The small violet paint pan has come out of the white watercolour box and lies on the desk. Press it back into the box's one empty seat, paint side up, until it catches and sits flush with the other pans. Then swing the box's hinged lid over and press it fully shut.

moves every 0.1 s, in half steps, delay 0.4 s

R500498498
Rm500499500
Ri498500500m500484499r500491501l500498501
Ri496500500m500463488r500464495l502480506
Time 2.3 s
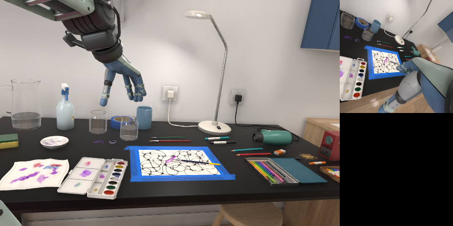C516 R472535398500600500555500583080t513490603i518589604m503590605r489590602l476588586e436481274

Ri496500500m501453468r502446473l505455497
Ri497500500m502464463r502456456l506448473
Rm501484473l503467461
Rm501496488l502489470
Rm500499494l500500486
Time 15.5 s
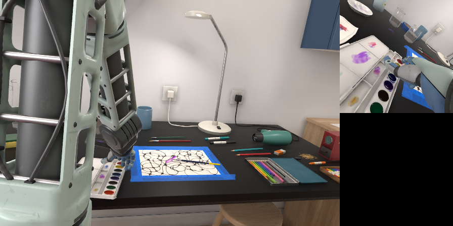C516 R468599422493600501500499600032t560569574i519614587m503613599r486589601l472568589e468472330

Rt484470510i494432517m501419481r505426495l510448504
Rt474463501i498444506m502438463r506428465l514438480
Rt476469494i500469498m502473463r503459456l511456465
Rt485481494l506486471
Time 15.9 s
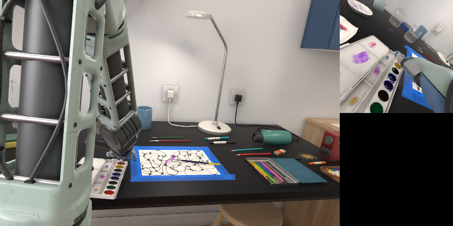C516 R468599422493600501500499600015t550582567i519607594m504613598r486612590l466597577e468472330

Rt492491496i500498500l503498489
Rt497496498i500496499m500499498r500500497l501500495
R500502498t498498499
R500506500
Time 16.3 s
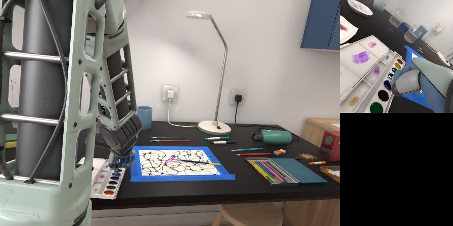C516 R468599422493600501500499600000t524543571i514544606m505538566r491534561l480533558e468472330

R500508500i500499500
R500510500
R500510500
R500508498
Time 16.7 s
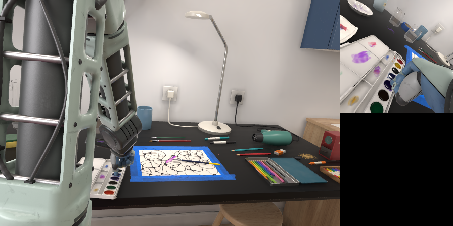C516 R468599422493600501500500600000t518538568i514541605m505537563r491534556l481532551e468472330

R498508498
R498514498
R500516498
R500496498i500502501
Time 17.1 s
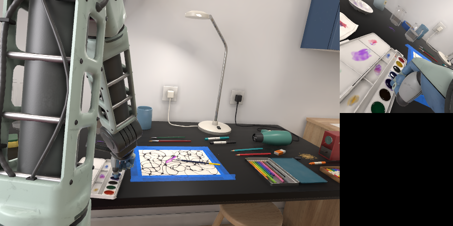C516 R469601422493600500500500600000t518537568i514540605m505536563r491534556l481532550e467472333

hold
Ri499503501
hold
hold
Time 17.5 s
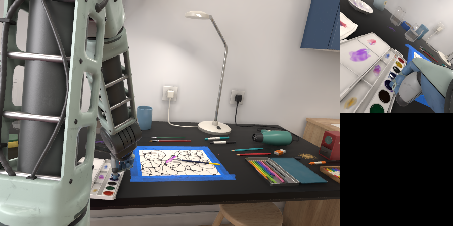C516 R468602423493600501500499600000t518537567i515536603m505536563r491534556l481532550e467472334

hold
R500502498
R500506498498500500500
R500510498
R500514498i499503501
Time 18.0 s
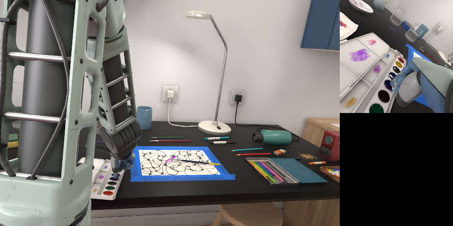C516 R468602422493600501500499600000t518537567i515539604m505536563r491534556l481532550e467472334

R500498498
R500498496
R500500498
Ri500501500
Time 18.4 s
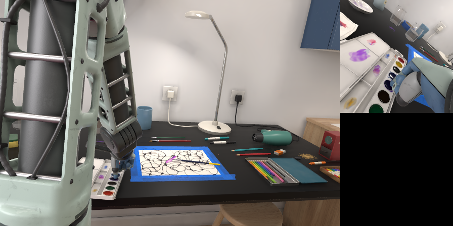C516 R468602423492600500500500600000t518537567i515538604m505536563r491534556l481532550e467472334

hold
hold
Ri499503501
Ri499504501
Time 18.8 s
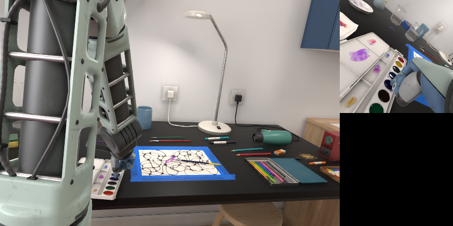C516 R468602422493600500500500600000t518537567i514540605m505536563r491534556l481532550e468472334

Ri499503501
R500498496
R498494494500500498500i499504501
R498492492
R496496492i501497499
R498502494i501495499
R498506496
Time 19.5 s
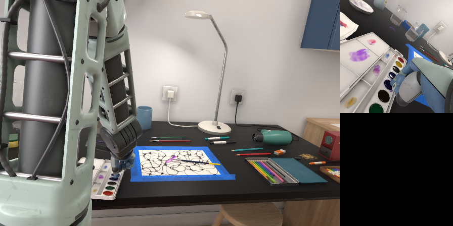C516 R468602422493600500500500600000t518537567i514541605m505536563r491534556l481532550e468472333

R498506498
R500508498i500501500
R500510498
Ri499502501
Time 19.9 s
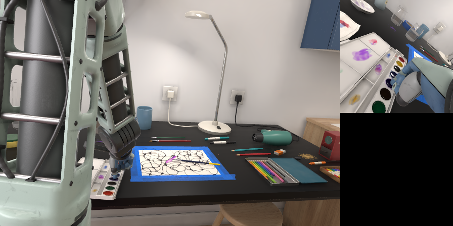C516 R468601421493600500500500600000t518537567i515541605m505536563r491534556l481532550e467472332

Ri499506502
hold
Ri499505502
Ri499504501
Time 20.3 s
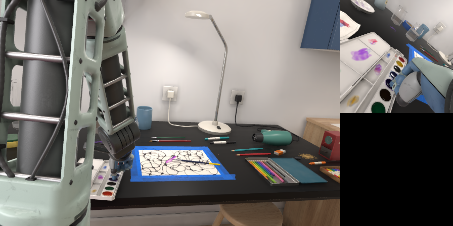C516 R468602421493600500500500600000t518537567i515537603m505536563r491534556l481532550e467472333

Ri499505502
hold
hold
Ri499506502e508502508
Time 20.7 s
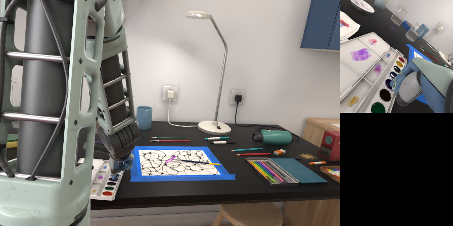C516 R468602421493600500500500600000t518537567i515537604m505536563r491534556l481532550e467472333

Ri498507502
Ri498508502e512502507
hold
Re514502507
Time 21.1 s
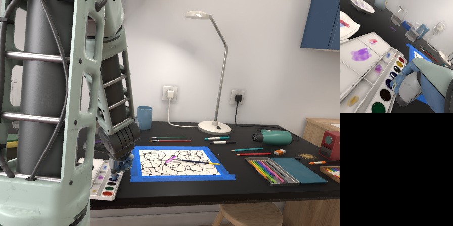C516 R468602421493600500500500600000t518537567i515537604m505536563r491534556l481532550e467472333

Ri498510503
Ri498511503e514502507
hold
Ri498510503e514502507
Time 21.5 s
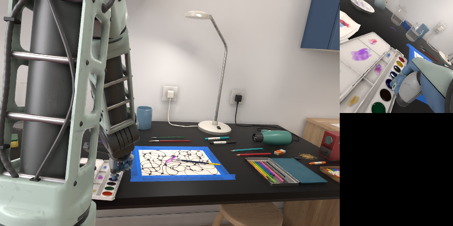C516 R468602421493600500500500600000t518537567i515537603m505536563r491534556l481532550e469472333

hold
Re514502507
R502508496500500500500i497512503
Re514502507
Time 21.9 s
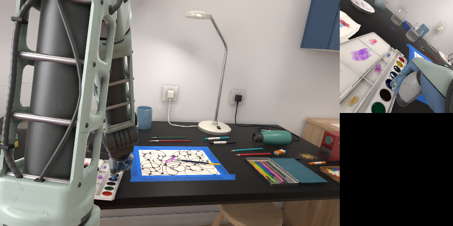C516 R467602421494600500500500600000t518537567i515537604m505536563r491534556l481532550e472472333

Ri497513504
Re516502507
Ri497514504
Ri497514504e516502507
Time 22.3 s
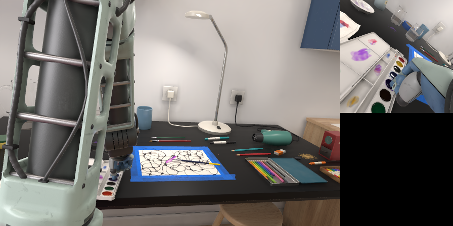C516 R467602421493600501500499600000t518537567i515537604m505536563r491534556l481532550e474472333

hold
Re516502507
Ri497515504
Re516504507
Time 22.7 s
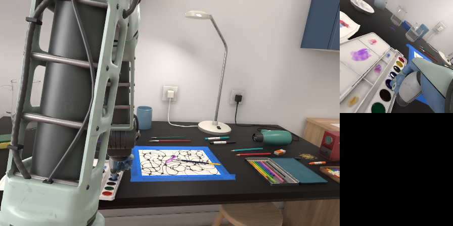C516 R467602421493600500500500600000t518537567i515538604m505536563r491534556l481532550e476472332

hold
Re518504507
Ri497516504
Re518504507
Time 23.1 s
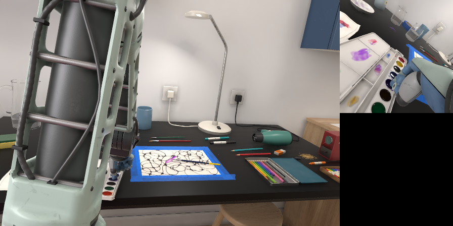C516 R467602421493600500500500600000t518537567i515538604m505536563r491534556l481532550e479473332

hold
Re520504507
Re524506507
hold
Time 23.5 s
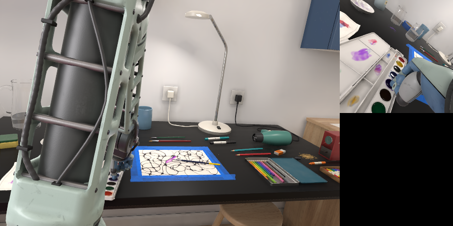C516 R467602421493600500500500600000t518537567i515538604m505536563r491534556l481532550e481473332

Re525506509
Re531506508
R500496498
R500474498500500498500
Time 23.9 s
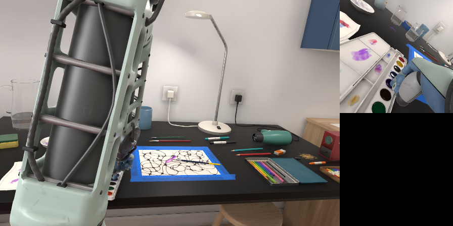C516 R468602421493600500500500600000t518537567i515539604m505536563r491534556l481532550e484473332

R496468498500500496500i498511501
R490482499498500492500i501495499
R486494499498500492500i501491498
R486492499500500492500i501492498
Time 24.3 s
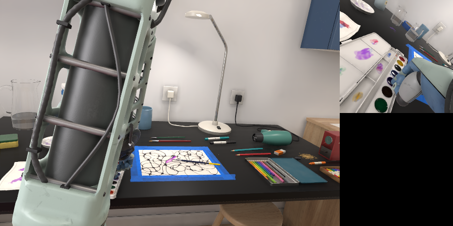C516 R468601421493600500500500600000t518537567i513550607m505536563r491534556l481532550e486473331

R488486501502500492500i501494498
R488488503504500492500
R486490501502500492500i500501500
R488494499499502490500i500501501
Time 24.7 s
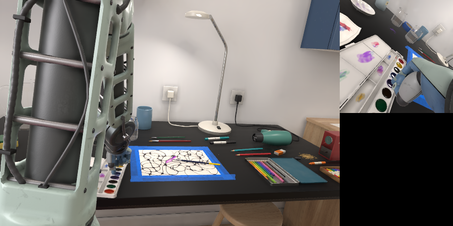C516 R466597421498600499500501600000t518537567i514544606m505536563r491534556l481532550e475471328

R488494499497502490500
R470494500497500484500
R442496501498500474500e481502513
R422498503500500466500e478504531
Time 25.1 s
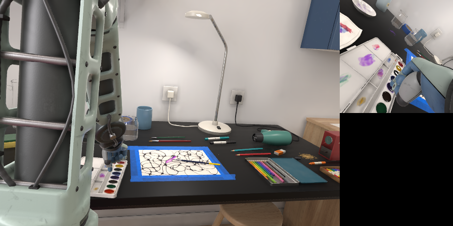C516 R463595421504600501500499600000t518537567i515539604m505536563r491534556l481532550e469471326

R406500504501500458500
R406502504502500460500
R416502505500500464500
R416502503500498464500
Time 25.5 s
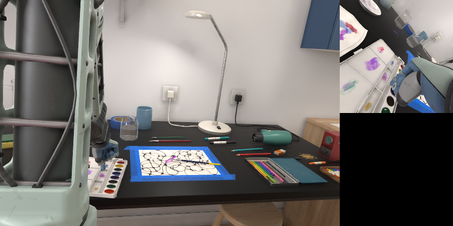C516 R457595422516599500501500600000t518537567i515540604m505536563r491534556l481532550e467471326

R416502503500498464500
R434516502500500468500
R464538500501500476500
R486542499501500484500
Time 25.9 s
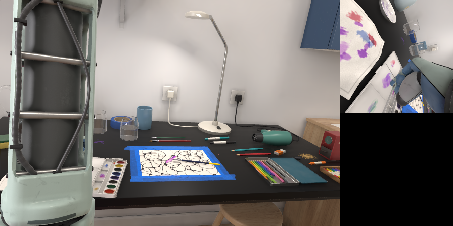C516 R438595423545590500501500600000t518537567i515540604m505536563r491534556l481532550e462474339

R498530500502500492500
R502516500500500496500
hold
hold
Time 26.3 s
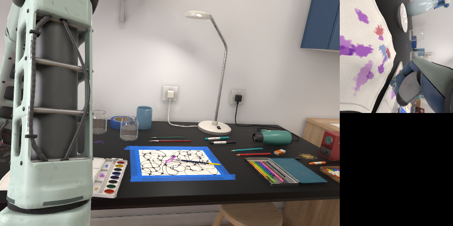C516 R427599423561579500500500600000t518537567i515540604m505536563r491534556l481532550e454480357

hold
R500498498
hold
R502498498
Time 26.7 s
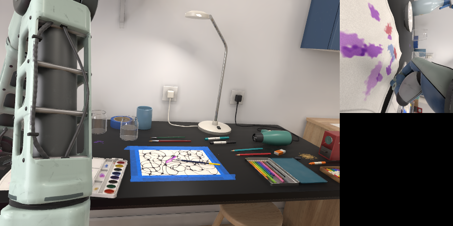C516 R427603424565576500500500600000t518537567i515540604m505536563r491534556l481532550e451483363

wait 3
R506502498
R514504497
R512502497i500499500
R508498498i500499500
R506488498i499500500
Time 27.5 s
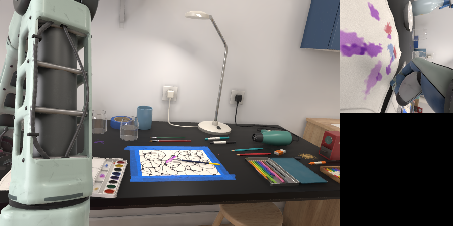C516 R427603424565576500501500600000t518537567i515540604m505536563r491534556l481532550e451483363

R504478498i499502501
R506470500
R508464500i500501500
R512460499
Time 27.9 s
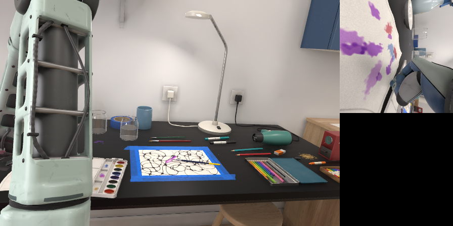C516 R429604423565576500500500600000t518537567i515539604m505536563r491534556l481532550e452483362

R516458499
R524458499
R530458498
R538458498
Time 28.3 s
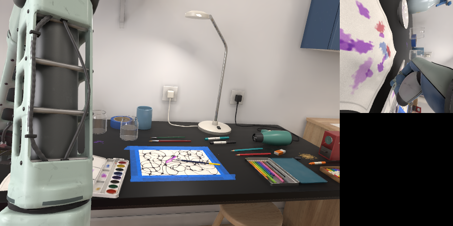C516 R430598423565576500500500600000t518537567i515539604m505536563r491534556l481532550e454480356

R544462499500500502500
R550468499500500508500
R558472499501500516500
R568480498500500526500
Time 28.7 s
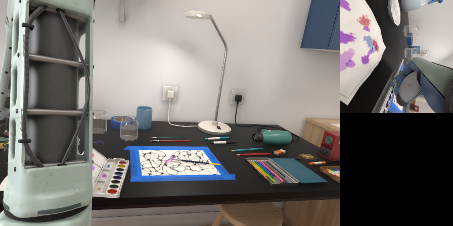C516 R435589423565576500500500600000t518537567i515538604m505536563r491534556l481532550e458476346

R574490498500500534500
R576502499500502536500
R574516500500500536500
R568530500500500538500
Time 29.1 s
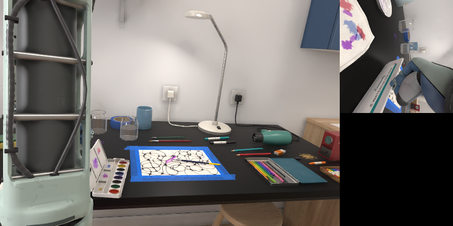C516 R446582423560580500500500600000t518537567i515538604m505536563r491534556l481532550e462472333

R560540498500500536500
R536536498502500528500
R516528497501500520500
R506524500501500516500
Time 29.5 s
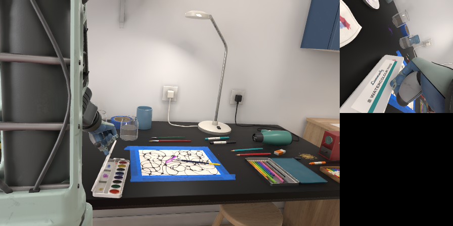C516 R462584424537593500500500600000t518537567i515538604m505536563r491534556l481532550e465471321

R504524500501500516500
R502524498499500512500
R500522498498500506500
R500520498
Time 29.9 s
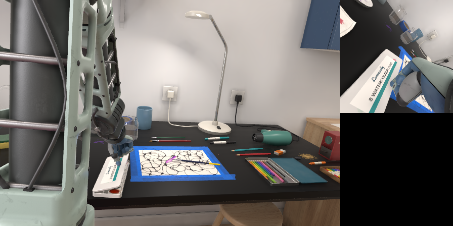C516 R470592423516599500500500600000t518537567i515538604m505536563r491534556l481532550e467471324

R500516498
R500512500
R498504500502500500500i500501501
Ri499504501
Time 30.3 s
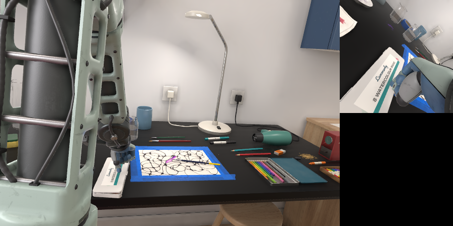C516 R470597423508600499500501600000t518537567i515538604m505536563r491534556l481532550e470471329

Ri500502501
hold
hold
R498488498i499504501
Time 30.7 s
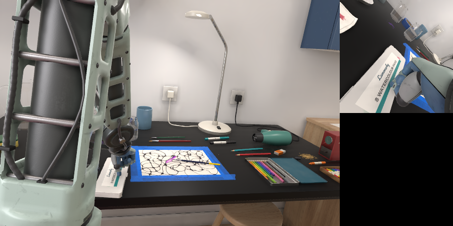C516 R471600423507600500500500600000t518537567i515538604m505536563r491534556l481532550e472472331

R498474498
R500470496i499502501
R500474494
R500478494i500501500
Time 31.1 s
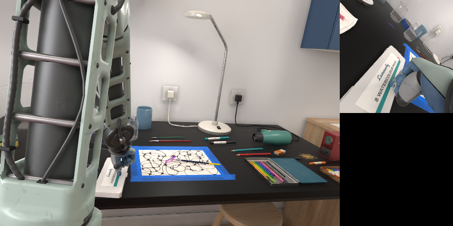C516 R471600423508600500500500600000t518537567i515538604m505536563r491534556l481532550e472472331

R500480494
R500478492
R500478492
R500478492
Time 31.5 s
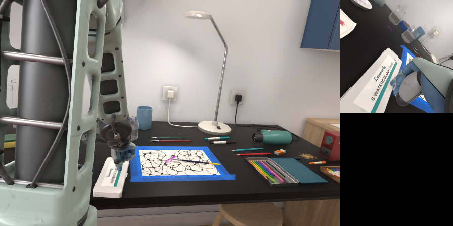C516 R471595423507600501500499600000t518537567i514540605m505536563r491534556l481532550e469471326

R498478492
R498480492
R498480492
R499468488
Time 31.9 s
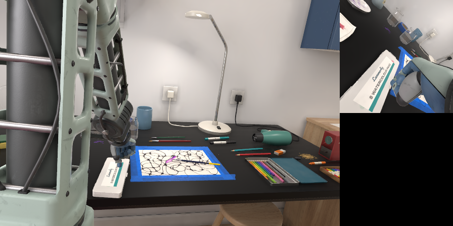C516 R471591421508600502501498600000t518537567i515540604m505536563r491534556l481532550e467470321

R499444480
R498430474
R499452482
hold
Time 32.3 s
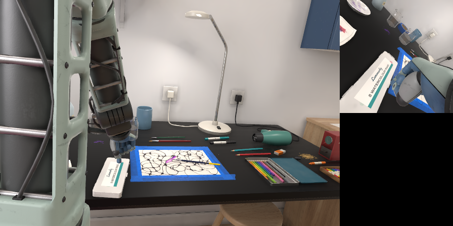C516 R470586420508600500500500600000t518537567i515540604m505536563r491534556l481532550e467470316

hold
hold
Ri500498499
Rt499500507i499505502m500500503r500500501
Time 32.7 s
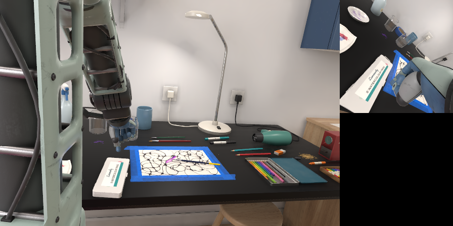C516 R470575416507600500500500600000t518537567i515541604m505536563r491534556l481532550e469470303

Rt498493525i499522505m499504518r500499511l501499504
Rt496472536i501538503m499522536r499507532l500501522
Rt496457528i502536499m499544537r498537545l497521539
Rt497461513i503528497m501543524r498552535l494549533
Rt499475500i502517496m499529507r499544515l494551515
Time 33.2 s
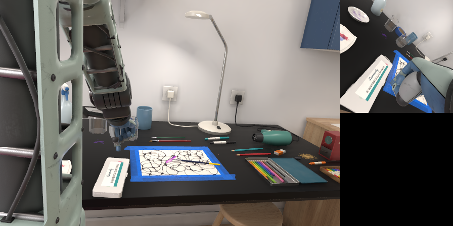C516 R470575416507600500500500600000t518538571i514543605m505536565r491534556l481532550e469470303

Rt499489498i502510497m499517500r500526500l498532498
Rr500512498l501511495
Rl501507496
Rr500502499l500506497
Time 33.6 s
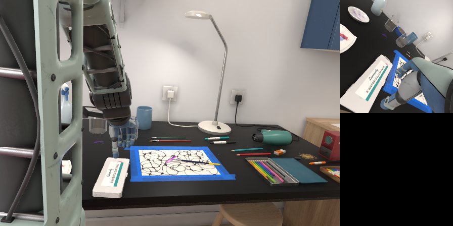C516 R470575416508600500500500600070t513496605i516581606m504578606r489573604l477564593e469470303

Rl499506497
hold
hold
hold
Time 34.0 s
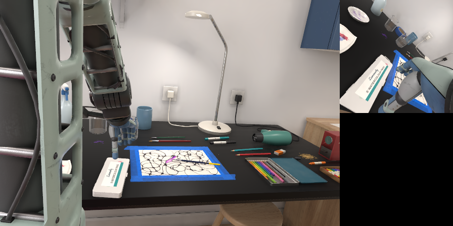C516 R470575416508600500500500600080t512490603i517585605m503590605r489590602l477583588e469470303

hold
hold
hold
hold
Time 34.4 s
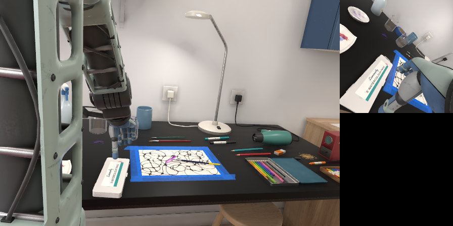C516 R470575416508600500500500600080t512490603i517585605m503590605r489590602l476588586e469470303

hold
hold
hold
hold
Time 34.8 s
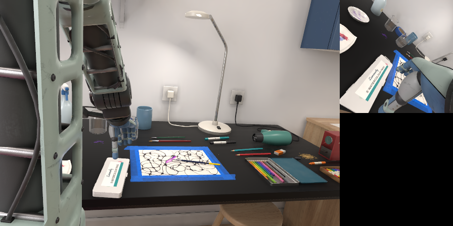C516 R470575416508600500500500600080t512490603i517585605m503590605r489590602l476588586e469470303

hold
hold
hold
hold
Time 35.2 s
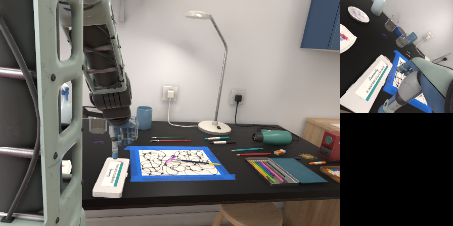C516 R470575416508600500500500600080t512490603i517585605m503590605r489590602l476588586e469470303

done
